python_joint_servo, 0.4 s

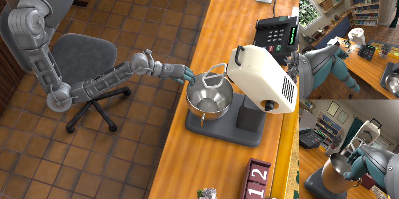R joints 17 28 -29 107 -2 -48 37, 630 -167 236, 51 6 -86, 85 11 51, 36, tips 15 21 124, 21 72 126, 3 73 125, -12 73 122. L joints 138 14 -114 64 -74 98 -80, 602 110 664, 5 -23 -97, -55 -82 17, 96, tips 15 12 123, 21 -106 124, 4 -106 125, -13 -107 122. Torso joints 725. Camera 789 -991 1593, -18 45 -87, 96 27 -6
right.servo_j([0.303, 0.491, -0.508, 1.875, -0.033, -0.839, 0.648])
right.gripper.move(0.036)
right.move_thumb(0.015, 0.021, 0.124)
right.move_index(0.021, 0.072, 0.126)
right.move_middle(0.003, 0.073, 0.125)
right.move_ring(-0.012, 0.073, 0.122)
left.servo_j([2.400, 0.246, -1.994, 1.117, -1.290, 1.712, -1.401])
left.gripper.move(0.096)
left.move_thumb(0.015, 0.012, 0.123)
left.move_index(0.021, -0.106, 0.124)
left.move_middle(0.004, -0.106, 0.125)
left.move_ring(-0.013, -0.107, 0.122)
torso.move(0.725)

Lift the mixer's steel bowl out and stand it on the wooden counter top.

right.servo_j([0.286, 0.477, -0.511, 1.837, -0.061, -0.795, 0.657])
right.gripper.move(0.025)
right.move_thumb(0.015, 0.025, 0.124)
right.move_index(0.021, 0.065, 0.126)
right.move_middle(0.004, 0.068, 0.125)
right.move_ring(-0.012, 0.068, 0.122)
